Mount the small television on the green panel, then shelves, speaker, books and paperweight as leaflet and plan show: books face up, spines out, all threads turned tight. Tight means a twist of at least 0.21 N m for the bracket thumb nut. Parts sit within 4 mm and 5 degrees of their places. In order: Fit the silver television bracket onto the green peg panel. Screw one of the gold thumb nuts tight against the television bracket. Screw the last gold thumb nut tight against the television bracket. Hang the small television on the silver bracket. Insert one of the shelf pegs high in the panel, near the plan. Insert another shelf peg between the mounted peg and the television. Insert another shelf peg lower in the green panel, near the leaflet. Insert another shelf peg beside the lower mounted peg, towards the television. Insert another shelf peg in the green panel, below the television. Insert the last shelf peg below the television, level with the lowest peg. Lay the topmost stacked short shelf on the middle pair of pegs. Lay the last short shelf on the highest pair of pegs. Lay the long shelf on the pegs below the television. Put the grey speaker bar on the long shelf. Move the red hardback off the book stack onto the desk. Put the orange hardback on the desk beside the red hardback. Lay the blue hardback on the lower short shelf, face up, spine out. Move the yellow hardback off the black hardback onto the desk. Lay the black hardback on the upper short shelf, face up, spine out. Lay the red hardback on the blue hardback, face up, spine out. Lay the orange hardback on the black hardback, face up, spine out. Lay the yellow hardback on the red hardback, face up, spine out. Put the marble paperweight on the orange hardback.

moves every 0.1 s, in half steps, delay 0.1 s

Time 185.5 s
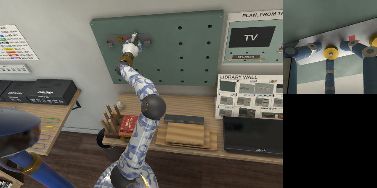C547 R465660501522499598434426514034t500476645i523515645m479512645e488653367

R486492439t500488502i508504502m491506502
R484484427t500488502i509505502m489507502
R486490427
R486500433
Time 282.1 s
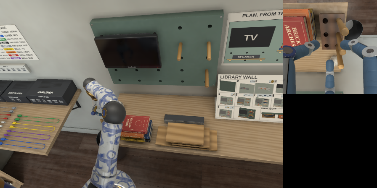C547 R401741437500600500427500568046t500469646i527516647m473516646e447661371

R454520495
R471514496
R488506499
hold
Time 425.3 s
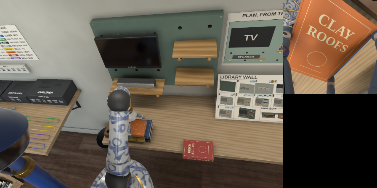C547 R439774433499600499520501598142t500421648i571545645m429545645e454652379

Ri489478506m511479506
Rm511478506
Ri489478505m510478505
R500500500i489478505m510478505
R500484500
R503464501
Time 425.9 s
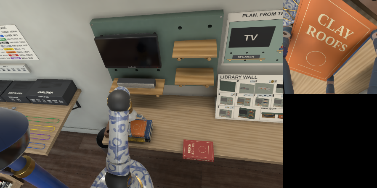C547 R440774433499600499520501598142t500420647i571543645m429543646e454652379

R512450507
R527446516
R557454513
R584464504
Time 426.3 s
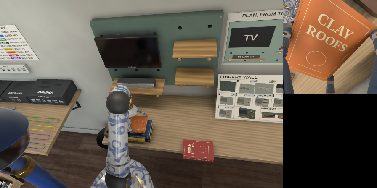C547 R444764435499600501520500598142t500420647i571543645m429543646e455648374

R599474495e542496478
R602482487e542498478
R604488481e538500477
R602492478e535502481
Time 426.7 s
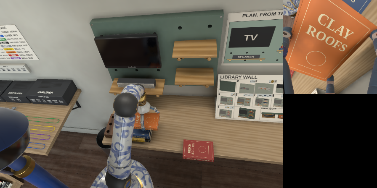C547 R465759434499600501520500598142t500420647i571543645m429543646e463647369

R601496474e536504483
R600500472e537508485
R602500472499502498500e537510485
R602502472
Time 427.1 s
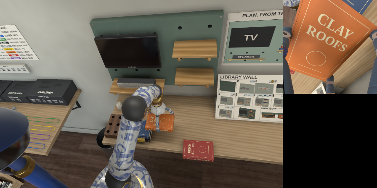C547 R488759428499600501520500598142t500420647i571543645m429543646e471648364

R601504470
R600506468
R600506468
R600508468
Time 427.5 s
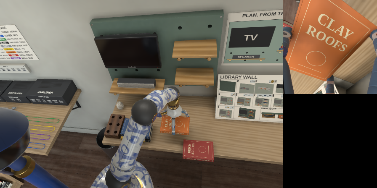C547 R510760422499600501520500598142t500420647i571543645m429543646e480651361

R596510465
R596512465
R598512464499500498500
R597516463
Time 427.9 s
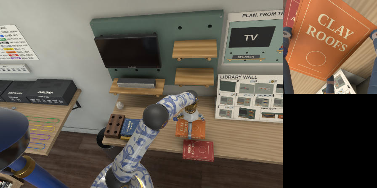C547 R532763415499600501520500598142t500420647i571543645m429543646e490656358

R595518462
R594520460e552546484
R594522460
R593524458
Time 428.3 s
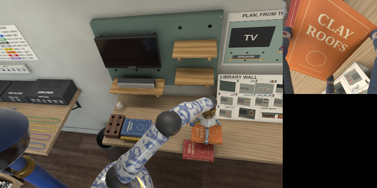C547 R553767406499600500520500598142t500420647i571543645m429543646e500665356

R590528457499500498500
R586534457
R579540456
R570542456
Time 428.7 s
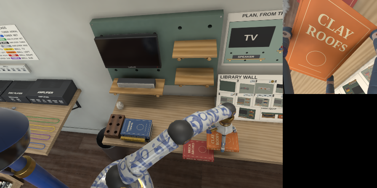C547 R572774397499600500520500598142t500420647i571543645m429543646e510678353

R554544459
R536544465
R520538473
R510530480
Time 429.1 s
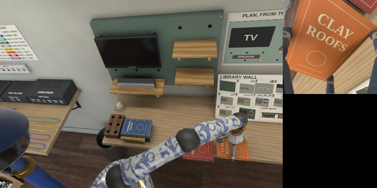C547 R583784388499600500520500598142t500420647i571543645m429543646e517691351

R504516489
R500504496
hold
hold
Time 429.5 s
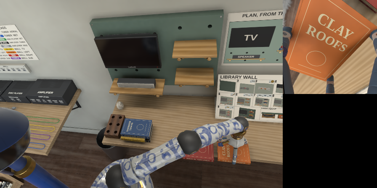C547 R583788386500600500520500598142t500420647i571543645m429543646e518693350

R497512499498498501500
R497524499496498500500
R497526499
R498518501
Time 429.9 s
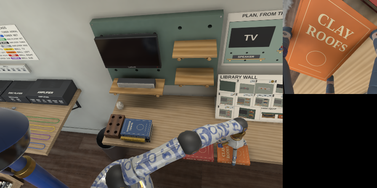C547 R583791386500600498519502598142t500420647i571543645m429543646e518695350

R498510501
hold
hold
Rt500485492i513507492m487507492
Rt500476486i516509490m484509490
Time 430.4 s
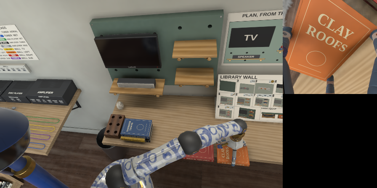C547 R583793386499600499519501598142t500420647i571543645m429542646e518696351

Rt500477486i516509490m484509490
R500500500t500485489i512507492m489507492
R500502500t500501500i502500499m498501499
Rt500506504i498497502m502498502
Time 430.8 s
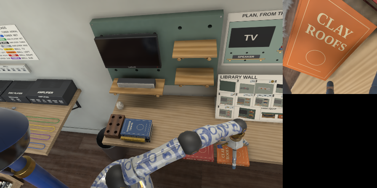C547 R583793386500600498519502598142t500396633i587552636m413551636e518696351

Rt500507506i496496504m504497504
hold
hold
Ri499499501
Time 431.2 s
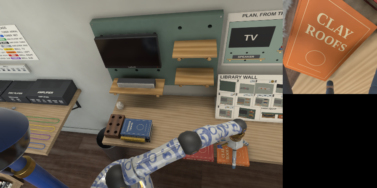C547 R583794386500600498519502598142t500402638i585549638m415549638e518696351

hold
hold
R500474500t500512507i487492508m517490508
R499450498t500518508i482490508m522487508
R498438492t500517507i482490507
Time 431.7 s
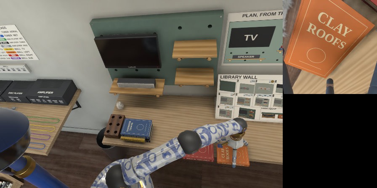C547 R583790386500600498519502598142t500409642i579545642m424544644e518695351

R498434487i488494502m508495501
R498430492i492495500m507496500
R500432500t500502500i490494500m510494500
R502444508t500505499i490494500m510494500
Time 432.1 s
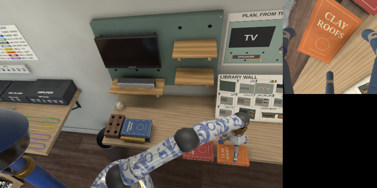C547 R583775384500600499519501598130t500422647i562536647m439535647e516686348

R503456512t500510499i496498500m504498500
R502476508t500511500i496498500m503498500
Rt500511500i497498500
Rt500504500i496498500m504498500
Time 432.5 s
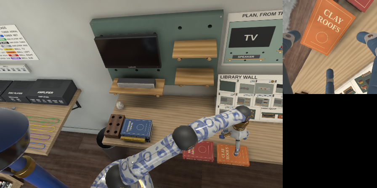C547 R583768386500600498519502598111t500433647i554531647m447531647e514683349

Rt500509501i483490500m517490500
Rt500501500i499500500m500500499
Rt500503500i497498500m502499500
Rt500499499i508504499m492505499 B500502500
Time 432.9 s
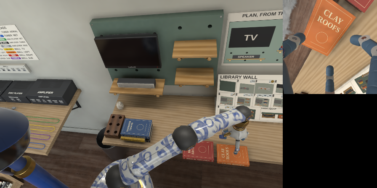C547 R583768386500600498519502598095t500440647i546527647m455526647e514683349

Rm495503500 B500508500
B501516500
Ri502501500 B501525500
B501534500
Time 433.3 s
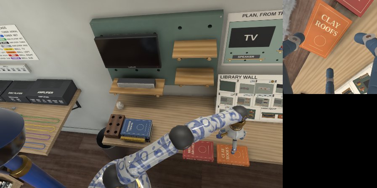C547 R578768387500600498519502598104t500440646i552529646m449530647e511683350

B501542500
B501548499
B501553499
B502558500
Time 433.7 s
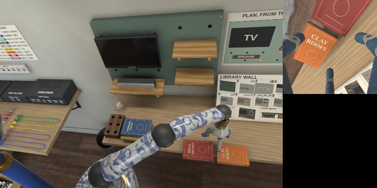C547 R560768391500600498519502598104t500440646i552530646m448530647e494683354

B502561500
B502562500
B501562500
B501561499
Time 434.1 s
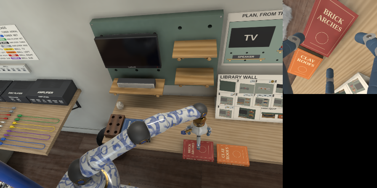C547 R534768397500600498519502598104t500440646i552530646m448530647e468683360

B502559499
B502555500
B501549500
B501542500
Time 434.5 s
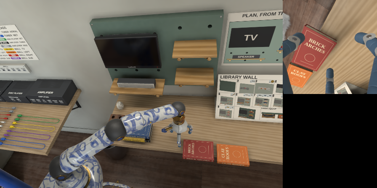C547 R510768403500600498519502598104t500440646i552530646m448530647e444683366

B501536500
B501528500
B501519500
B500509500
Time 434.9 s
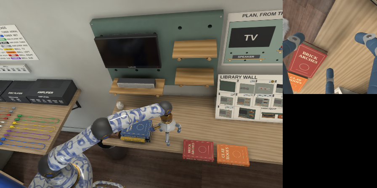C547 R496768406500600498519502598104t500440646i552530646m448530647e428683369

hold
hold
hold
R497498504500498500500
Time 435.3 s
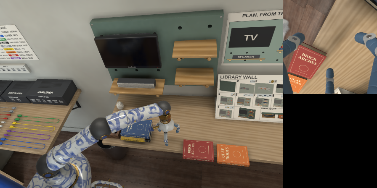C547 R495768406500600498519502598104t500440646i552530646m448530647e426683370

R486488513498488501500
R472480525498476501500
R464478531496458502500
R461478530493442503500
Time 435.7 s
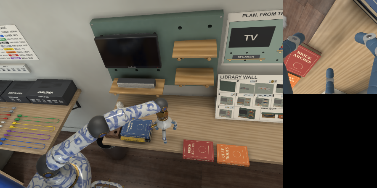C547 R491765410500600497506503600104t500440646i552530646m448530647e424680371

R458480529494436505500
R455480531495434507500
R450480535495434507500
R445482538493434508500
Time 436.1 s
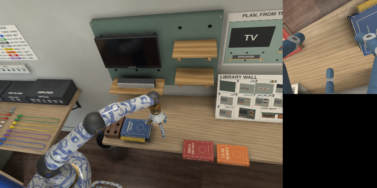C547 R481761416499600493458506591104t500440646i552530646m448530647e421675372

R443482538493434508500
R444484540494434510500
R443486543494436512500
R444490545494436512500
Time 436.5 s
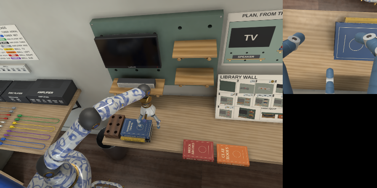C547 R469757424498599487419506559104t500440646i552530646m448530647e417671376

R444492545494434512500
R446494546495434513500
R449498547495438513500e499514521
R456502543495442513500e500518522
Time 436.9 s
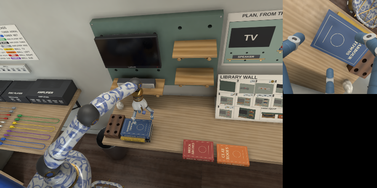C547 R457756434497598482401499513104t500440646i552530646m448530647e414670380

R465504537497448512500
R471506532498458510500
R478506524497466508500
R484504519498474505500
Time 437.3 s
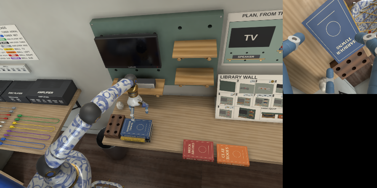C547 R449757442496598479403491477104t500440646i552530646m448530647e414674385

R492502511499486503500
R497502504
R500500500
hold
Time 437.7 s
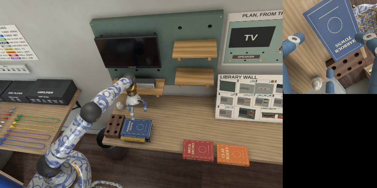C547 R448757444496597478406489468104t500440646i552530646m448530647e413676388

hold
hold
hold
R499500498
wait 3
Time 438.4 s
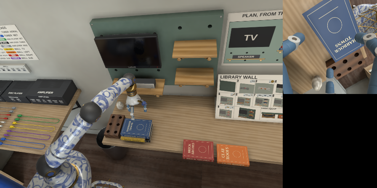C547 R448757443496597478406489468104t500440646i552530646m448530647e413675387

R496526502501502502500
R492554502
R490570503500502500500
R489570501
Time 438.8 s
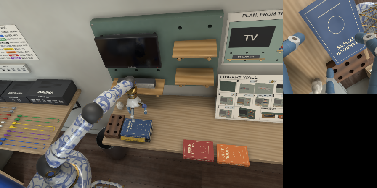C547 R447765444495597478406488469104t500440646i552530646m448530647e414678388

R494562496502502499500
R497548488
R492526470
R490508452500498500500
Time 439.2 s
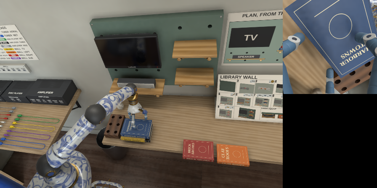C547 R445777442495597478405489470104t500440646i552530646m448530647e416682389

R488500442t500501500
R488500442e505470455
R488498448
R492498455
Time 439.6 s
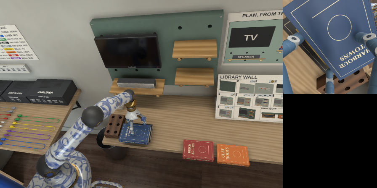C547 R443778430496598479405489469105t500440646i552530646m447530647e417675381

R496496478t500501501m501501500
R499492498m502501500
R502486504
R500478500m501500500
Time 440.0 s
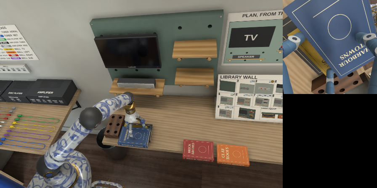C547 R442776426496597478405489469104t500440647i552530646m448531647e417672377

R500472500m500499500
R500470500
R500480500
Rt500500499
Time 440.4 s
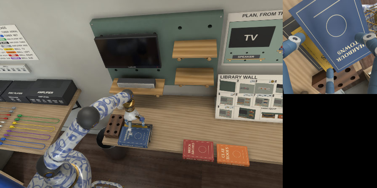C547 R442771426496598478405489469104t500440647i552530646m448530647e415669376

R500500500
hold
R499500498502498499500t500502500i497499500m503498500
R499496485512492492500t500508500i492496500m507496500
R497490470524486484500t500512500i489494500m511494500
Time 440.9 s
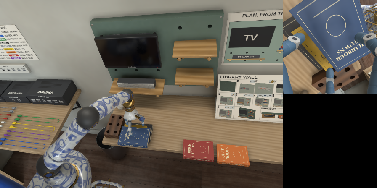C547 R442771426496598479406489469103t500441646i552530646m449530646e415668375

R495486458536482478500i489494500m511494500
R495486452545476474500t500506500i489494500m510494500
R492484446549472472500t500504500i490494500m510494500
R489484445551470473500t500507500i495497500m505497500
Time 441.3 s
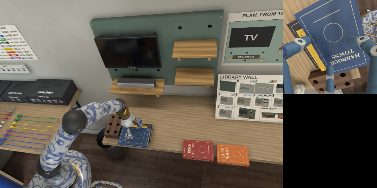C547 R442768419513599504411514457077t500452646i539523646m460523647e406654360

R488486448552468475500t500511500i496497500m504498500
R489488450553466477500t500502500i497498500m503498500
R488488452554466479500t500510498i484491496m516491496e493498430
R488488452556468482500t500503500i498499500m502498500e519522415
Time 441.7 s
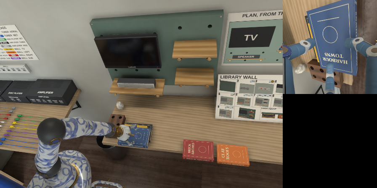C547 R441765409527586544428548449061t500461646i533519646m467520647e395645344

R487490455560476496500t500512498i489494497m511494497
R490490456562484510500t500499501i506503502m494503502
R489492459560490527500
R489498463554492538500i507504502
